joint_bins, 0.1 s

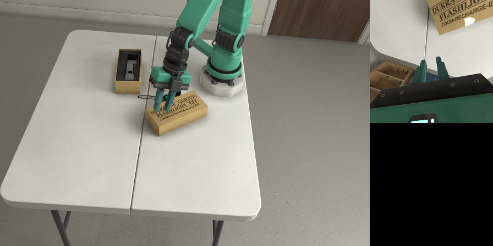R joints -11 -2 130 29 122, 381 76 168, 38 8 -92, -87 37 -33, 25. Camera 860 618 920, -49 -45 -75, -73 68 7

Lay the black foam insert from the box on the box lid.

140 129 131 123 121 58
